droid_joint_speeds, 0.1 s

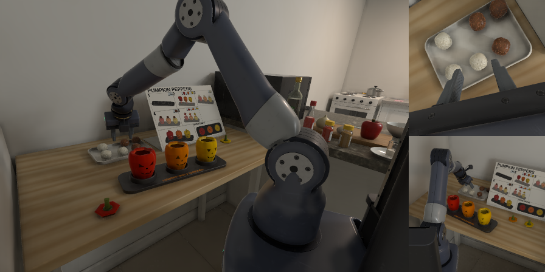R joints 9 47 72 -28 37 -130, 667 -154 954, 40 -34 -85, -64 -76 1, 49. Torso joints 508. Base. Camera 117 431 1237, 32 -89 -33, -93 -35 5

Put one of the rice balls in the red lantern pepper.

[0.04, 0.16, -0.08, 0.03, -0.11, -0.12, 0.55, -0.002, 0.000, 0.000, 0.00]
